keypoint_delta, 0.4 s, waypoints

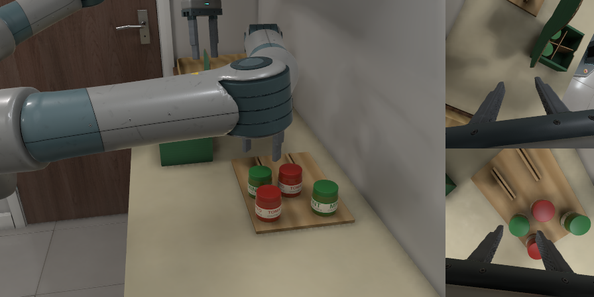R 79 501 923, 0 100 0, 81 0 -59, 71. L -65 400 1382, 4 97 -24, -72 -14 -68, 66. Base. Camera 1455, -1 47 88, 100 2 0

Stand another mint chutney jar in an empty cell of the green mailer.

R499551500501500501501499501 L500500500500500500500501500 B500500500
